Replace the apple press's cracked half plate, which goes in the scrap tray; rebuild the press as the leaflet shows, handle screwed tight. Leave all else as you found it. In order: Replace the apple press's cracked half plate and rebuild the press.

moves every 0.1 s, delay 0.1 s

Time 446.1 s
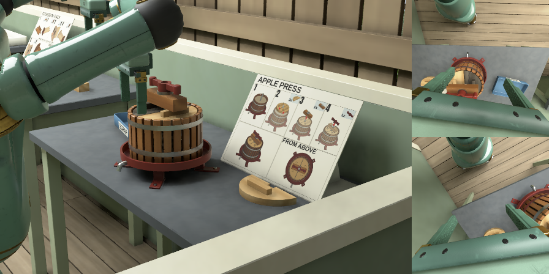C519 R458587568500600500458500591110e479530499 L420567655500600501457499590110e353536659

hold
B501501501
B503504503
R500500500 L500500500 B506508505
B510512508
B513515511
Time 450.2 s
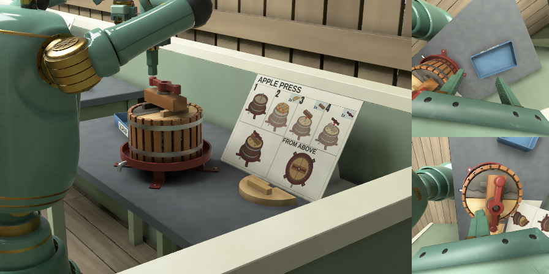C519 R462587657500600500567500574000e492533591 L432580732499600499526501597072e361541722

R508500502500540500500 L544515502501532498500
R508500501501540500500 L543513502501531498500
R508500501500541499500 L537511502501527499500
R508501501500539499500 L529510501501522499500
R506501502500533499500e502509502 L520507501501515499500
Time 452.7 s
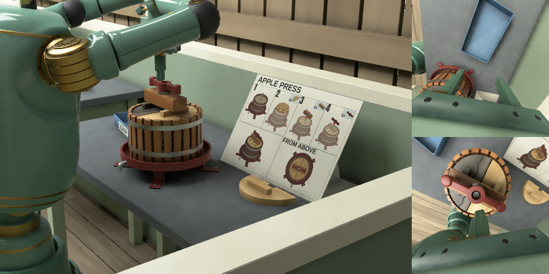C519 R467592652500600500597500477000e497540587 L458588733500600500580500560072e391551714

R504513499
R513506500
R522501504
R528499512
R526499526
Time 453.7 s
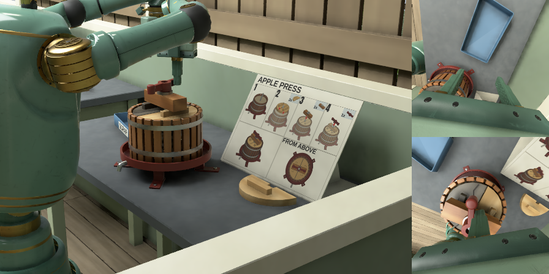C519 R477597671499600499597500477000e490544600 L459589733500600500580500560072e391551714

R454498489
R463498470
R482498458
R502499453
R521499460e525504462
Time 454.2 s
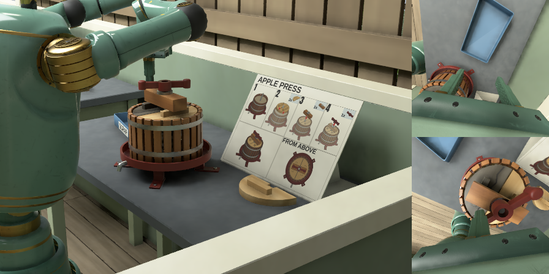C519 R458597663501600500597499477000e490543599 L458588733500600500580500560072e391551714

R538499473
R545499493
R544499514
R531499533
R513499545
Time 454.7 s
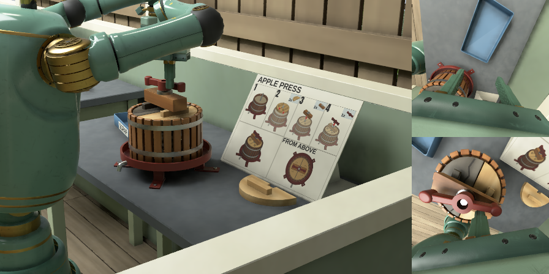C519 R474596653500600500597500477000e498543586 L459588733500600500580500560072e391551714

R492499545
R472499537
R459499520
R452499500
R459499479
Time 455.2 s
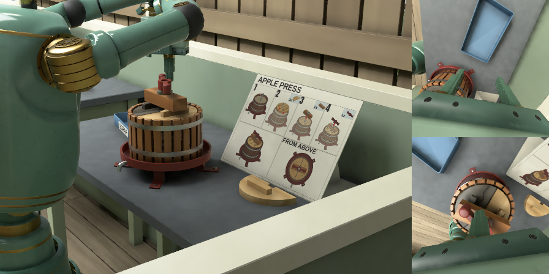C519 R470596674500600499597500477000e486543604 L459588733500600500580500560072e391551714

R472498462
R492498454
R512498455
R530499466
R543499484
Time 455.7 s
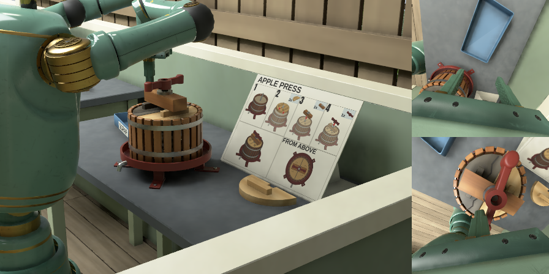C519 R460595656501600501597500477000e495542592 L458588733500600500580500560072e391551714

R545500504
R539499525
R522499539
R502499546
R482499542
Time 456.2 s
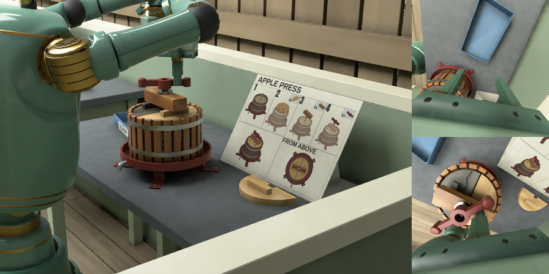C519 R479595661499600500597501477000e495542591 L459588733500600500580500560072e391551714

R464498530e477504531
R455498509
R453499488
R464498470
R482498457
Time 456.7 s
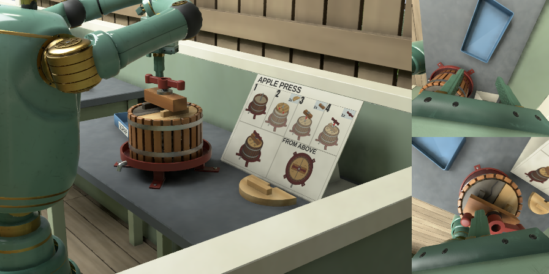C519 R462595672500600500597500477000e486542604 L459588733500600500580500560072e391551714

R498499456
R511499465
R513499478
R507500490
hold
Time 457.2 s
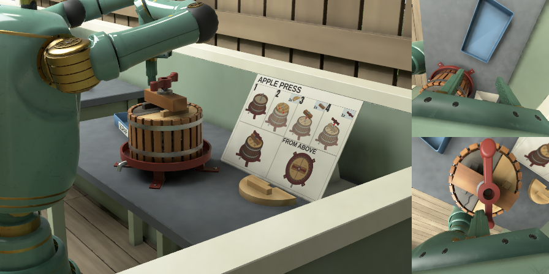C519 R461594653500600501597500477000e496542590 L459588733500600500580500560072e391551714

hold
hold
R500493499
R500486500
R502482503500501500500
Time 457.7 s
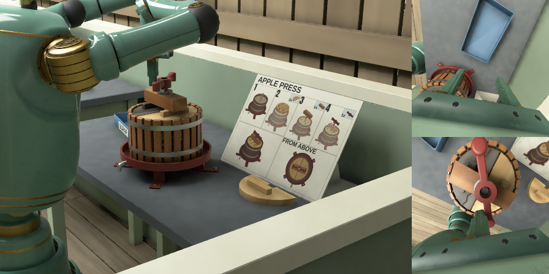C519 R462594653500600500597500477000e496542589 L459588733500600500580500560072e391551714

R505483507500502500540
R510490515500504500540
R514497521500506500540
R513505519500505500534
R510511514501504499500
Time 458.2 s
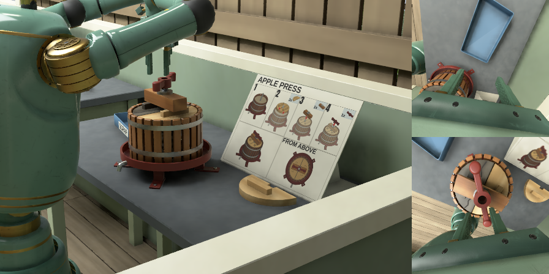C519 R466587659500600500596500472040e493538592 L458588733500600500580500560072e391551714

R505516508
R501518502
R499515500500500500500
R500509499
hold
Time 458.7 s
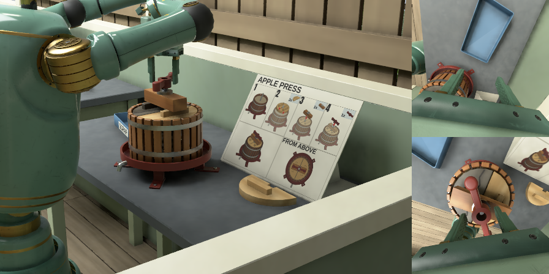C519 R469595663500600500595500468062e493542595 L459588733500600500580500560072e391551714

hold
hold
R499500500500500500460
R499500500500500500460
R499500500500500500460
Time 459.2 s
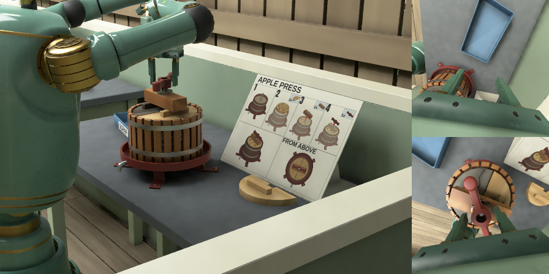C519 R469596663500600500595500468059e493543595 L458588733500600500580500560072e391551714

R498500500500500500490
R498500500500500500490
R498500500500500500490
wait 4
R498499500500488500500
R498499500500475500500
R498499500500461501500
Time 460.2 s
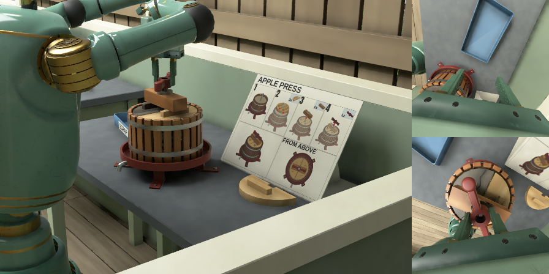C519 R469596663500600500598500479040e493543595 L459588733500600500580500560072e391551714

R498499500500450501500
R498499500500446501500
R498498500500446501500
R498498500500448501500e499496499
R498498500500453501500
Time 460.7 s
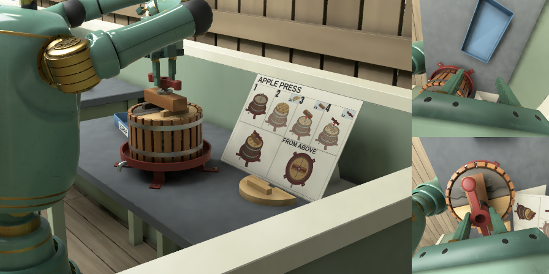C519 R469596663500600500575500566040e492539595 L459588733500600500580500560072e391551714

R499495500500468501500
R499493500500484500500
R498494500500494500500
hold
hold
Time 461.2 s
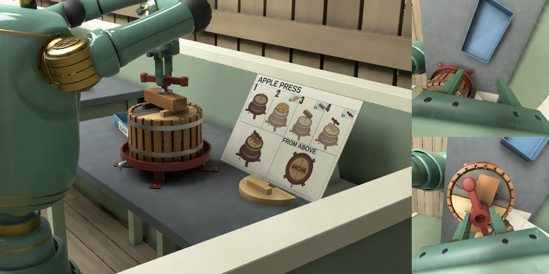C519 R469595663500600500542500591040e492537595 L458588733500600500580500560072e391551714

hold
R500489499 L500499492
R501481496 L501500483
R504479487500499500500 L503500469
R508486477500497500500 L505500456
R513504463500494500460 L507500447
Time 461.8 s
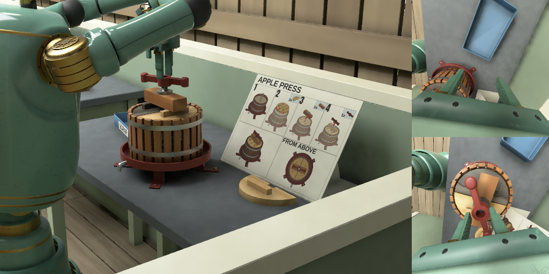C519 R470589661500600500542500591042e492534592 L459589726500600500580500560072e390551715

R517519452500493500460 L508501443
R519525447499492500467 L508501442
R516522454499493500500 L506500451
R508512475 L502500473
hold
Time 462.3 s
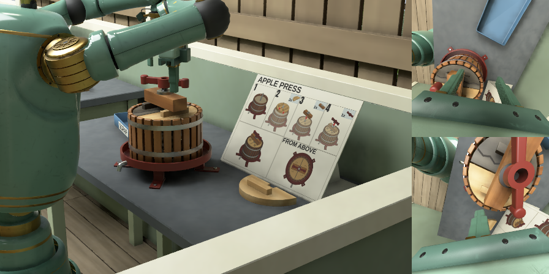C519 R478597638500600501530499595000e502537570 L464589698500600501580499560072e394548712

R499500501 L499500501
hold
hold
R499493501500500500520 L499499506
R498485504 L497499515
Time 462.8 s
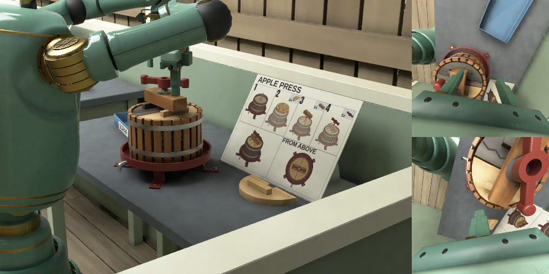C519 R479598636500600500530500595000e503538568 L464590696500600500580500560072e395548712

R495477510 L495498529
R493473516500501500540 L494497540
R489480527500502500540 L493496547
R487491536500502500512 L493497548
R486498540500503500500 L494498540
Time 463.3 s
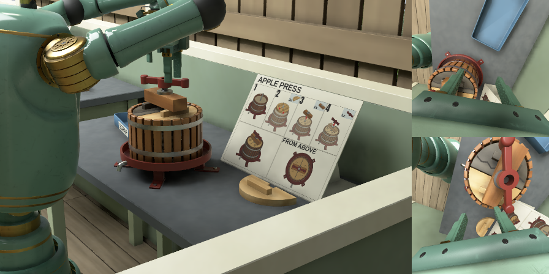C519 R476587644500600500531500595060e499532575 L461588713500600499580500560072e391549714

R486501539500503500500 L495498529
R488506531501502500500 L497498517
R491511521501502500500 L498498509
R496517511
R499521503
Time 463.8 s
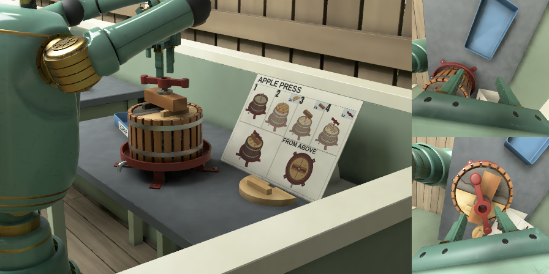C519 R469589662500600499535501594062e491533593 L459588727500600499580500560072e390550715

R499517500
R499509499
R500503499
R500501499
hold
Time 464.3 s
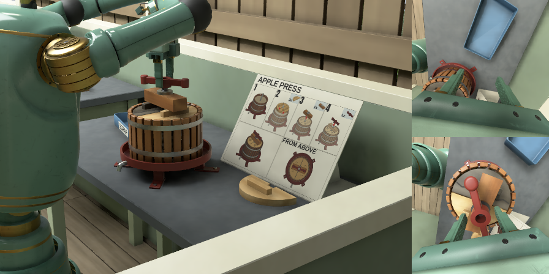C519 R469596663500600500536500593062e492538594 L459588728500600500580500560072e390550715

R499499500500500500460
R499499500500500500460
R500500500500500500460
hold
hold
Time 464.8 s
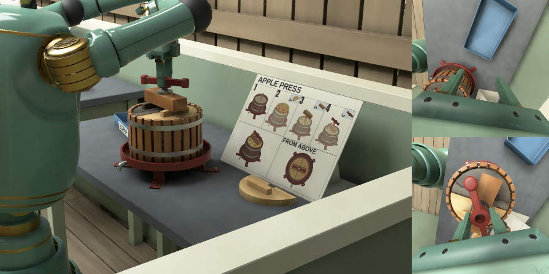C519 R469596663500600500536500593040e492538594 L459588728500600500580500560072e390550715

hold
R499499499500494500500
R499499499500488500500
R499499499500482500500
R500498499499480500500
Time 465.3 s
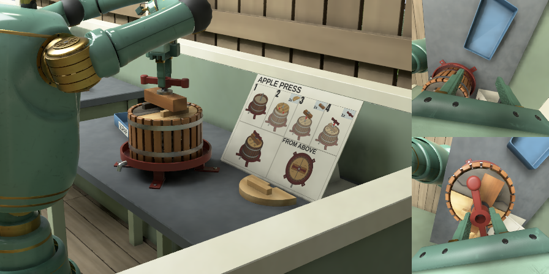C519 R469596663500600501525499597040e492537594 L459588728500600500580500560072e390550715

R500496499499486500500
R499494499500494500500
R499494499
hold
hold
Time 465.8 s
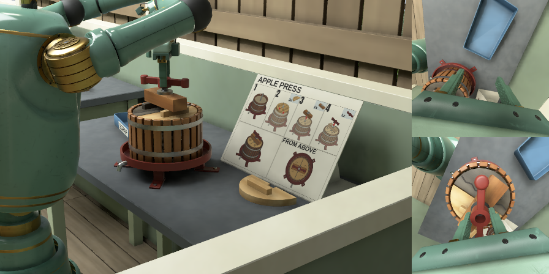C519 R469596663501600500510499599038e492537594 L459588728500600500580500560072e390550715

R499500499500505500500
R500504500500513500500 L500500500
R500503499500524500500
R499501498500534500500
R499501499500540500500
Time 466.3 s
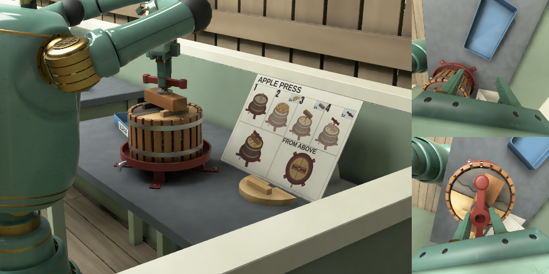C519 R469596663500600500528500596038e492537594 L459588728500600500580500560072e390550715

R499501499500540500500
R499501499500533500500
R499501499500523500500
R499501499500512500500
hold
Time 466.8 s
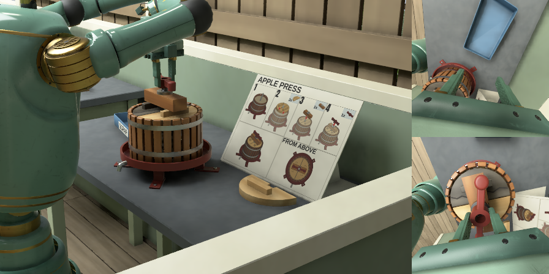C519 R469596663500600500581499559038e492539594 L459588728500600500580500560072e390550715

hold
R499500499500491500500
R499500499500482500500
R499499499500472500500
R499499499500465500500
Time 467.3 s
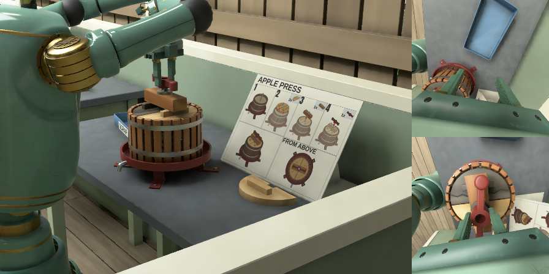C519 R469596663500600500574499567038e492538594 L459588728500600500580500560072e390550715

R499498499500462500500
R499498499500462500500
R499497499499464500500
R499496499499469500500
R499495499500480500500
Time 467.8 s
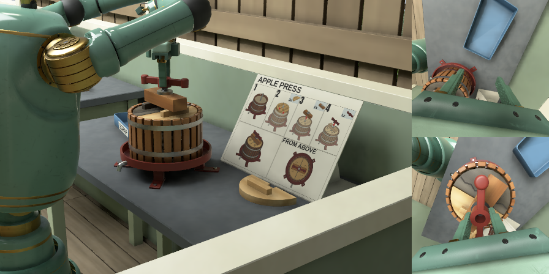C519 R469596663500600500509500600038e491536594 L459588728500600500580500560072e390550715

R499493499500490500500
R499494499500496501500
hold
R500498500
hold
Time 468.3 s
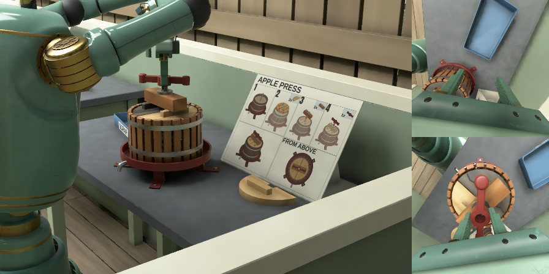C519 R469595663500600500494500600038e491535594 L459588728500600500580500560072e390550715

R500496499
R500489498
R500483496 L499499498
R503481488500499499500 L500499491
R508486477 L502500481
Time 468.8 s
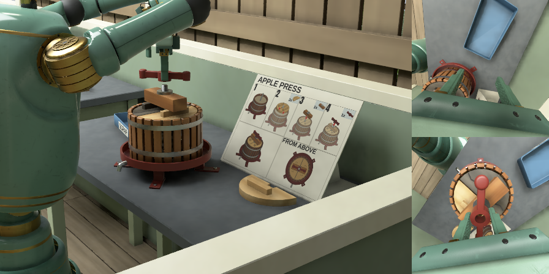C519 R469591662500600500495500600038e491533593 L459588727500600500580500560072e390550715

R514501463500499500500e520505466 L505501464
R517516453500498501500e525514457 L507501450
R519523447500498501500e523515451 L508501442
R519524445499498500500e519513448 L508501439
R518525445499498500500e514513448 L507502437
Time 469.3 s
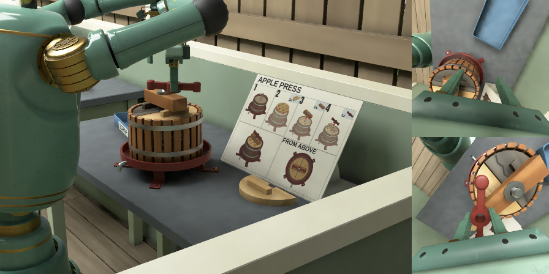C519 R478596639500600501491499600038e501536573 L463589704500600501580499560072e392548713

R518527447499498500500e510515447 L507502437
R517532449499498500500e506517450 L508502438499501501500
R516537452500498500500 L508501440
R514543458500498501500 L506502450
R512547464 L504501463
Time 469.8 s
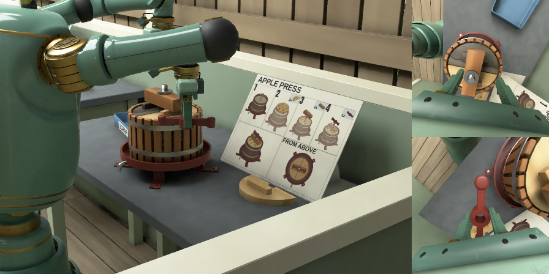C519 R488615612500600501487499599038e506545545 L468590672500600500581500559072e403545705

R509552471499499500500 L502500477
R506555478 L501500488
R504558485500499500500 L500500495
R502557491
R500548496
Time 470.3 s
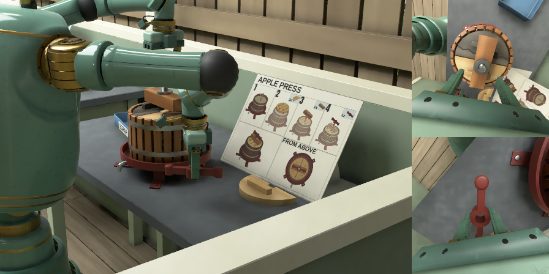C519 R493646600500600500485500599038e505560535 L469591663500600500581500559072e408544700

R499536499
R499522500
R499512501500500500524
R500504501
R499500500
